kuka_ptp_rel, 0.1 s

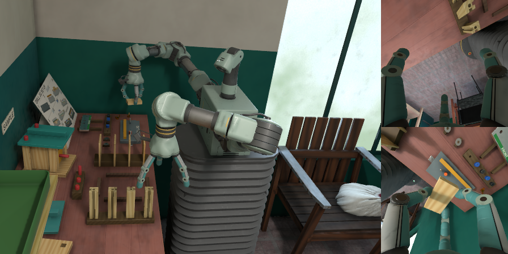R joints 138 67 -124 115 148 -114 159, 389 -374 215, 0 0 -100, 20 -98 0, 48, tips 0 -36 147, 25 17 146, -25 17 146. L joints -5 118 22 112 -96 115 -98, 339 419 288, 0 0 -100, 0 -100 0, 142, tips 0 82 147, 71 -41 147, -71 -41 147. Torso joints 309. Base. Camera 493 1381 946, -21 -87 -44, -98 18 10

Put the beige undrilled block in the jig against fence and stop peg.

R: PTP_REL {A1 -0.72, A2 0.36, A3 0.91, A4 0.25, A5 0.03, A6 -0.55, A7 -3.95}
R: GRIP(33.5)
R: SET_index({index_x 1.0, index_y 1.1, index_z 0.0})
R: SET_middle({middle_x -1.1, middle_y 0.0, middle_z 0.0})
